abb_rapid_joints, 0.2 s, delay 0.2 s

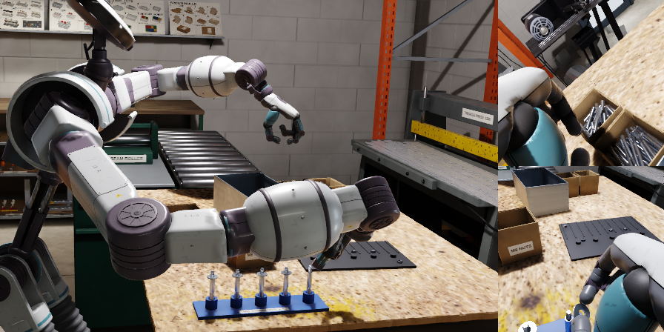R joints 77 56 -48 80 116 -94 -38, 660 -356 101, -45 18 -87, 36 93 0, 8, tips 24 37 134, 27 74 136, 9 55 83. L joints 128 84 -98 122 73 -68 41, 616 423 222, 0 0 -100, -100 0 0, 8, tips 24 -38 133, 26 -79 136, 9 -54 93. Torso joints 498. Base. Camera 482 -1726 615, 1 98 -21, 100 0 4
T_ROB_R: MoveAbsJ [76.7,56.2,-47.9,80.1,115.7,-93.7,-38.4], vmax, fine, tool0;
T_ROB_R: g_MoveTo 7.5;
T_ROB_R: Set_thumb [24.2,36.5,133.6];
T_ROB_R: Set_index [26.6,74.1,135.6];
T_ROB_R: Set_middle [8.7,54.8,83.0];
T_ROB_L: MoveAbsJ [127.9,84.4,-98.0,121.9,72.9,-67.9,41.1], vmax, fine, tool0;
T_ROB_L: g_MoveTo 7.7;
T_ROB_L: Set_thumb [24.2,-38.1,133.5];
T_ROB_L: Set_index [26.0,-78.6,135.9];
T_ROB_L: Set_middle [8.9,-53.8,92.5];
Set_torso [498.3];
Set_base [0.0,0.0,0.0];

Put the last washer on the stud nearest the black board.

T_ROB_R: MoveAbsJ [72.9,59.9,-45.4,85.9,116.1,-86.3,-38.7], vmax, fine, tool0;
T_ROB_R: g_MoveTo 0.0;
T_ROB_R: Set_thumb [24.6,39.7,132.4];
T_ROB_R: Set_index [26.6,72.1,134.7];
T_ROB_R: Set_middle [8.8,55.1,84.2];
T_ROB_L: Set_thumb [24.3,-37.9,133.5];
T_ROB_L: Set_middle [8.9,-53.9,92.1];
